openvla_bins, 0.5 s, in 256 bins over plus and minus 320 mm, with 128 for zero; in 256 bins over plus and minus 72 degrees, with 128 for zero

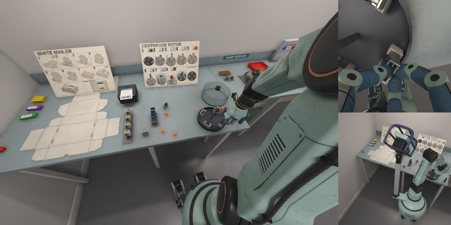R 320 46 635, -5 54 84, 80 52 -29, 0, tips 0 -10 147, 6 4 145, -6 3 146. Base. Head -17 53. Camera 1477, 0 -60 -80

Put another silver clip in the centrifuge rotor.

128 130 131 128 128 128 0 128 128 128 128 129 128 127 128 129 128 128 128 128 128
